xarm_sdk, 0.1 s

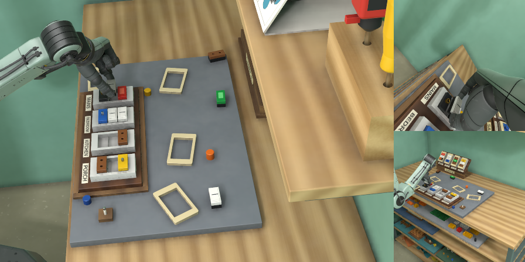R 529 99 91, 37 -6 -93, 17 99 0, 23, tips 20 27 148, 20 85 149, 8 54 75, -14 52 68. Camera 460 -1171 1071, 16 72 -68, 96 -26 -5
arm.set_servo_cartesian([529.3, 98.7, 90.8, 179.9, 22.2, 170.4])
arm.set_gripper_position(170)
arm.move_thumb(19.5, 27.1, 148.0)
arm.move_index(19.7, 84.8, 149.2)
arm.move_middle(8.1, 53.8, 75.3)
arm.move_ring(-14.2, 51.7, 67.6)

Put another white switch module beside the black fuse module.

arm.set_servo_cartesian([530.7, 98.7, 85.8, 180.1, 23.3, 170.5])
arm.set_gripper_position(58)
arm.move_thumb(20.6, 38.2, 146.0)
arm.move_index(20.9, 75.1, 147.5)
arm.move_middle(8.1, 53.7, 75.8)
arm.move_ring(-13.7, 51.1, 67.9)
